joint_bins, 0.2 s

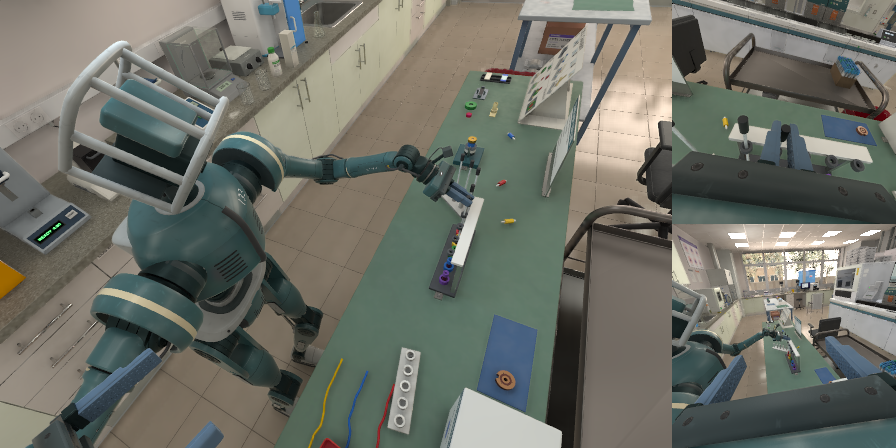R joints -16 83 69 103 -25 76 -40, 304 -334 603, 38 92 -10, 92 -36 15, 110. L joints 23 44 -6 100 -132 53 0, 609 355 227, 87 -19 -46, -21 -98 -1, 10. Torso joints 478. Base. Camera 512 -354 924, -27 60 -75, 95 28 -12

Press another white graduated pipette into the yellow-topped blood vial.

129 126 130 128 128 130 130 255 130 130 134 138 125 127 134 1 128 128 128 128
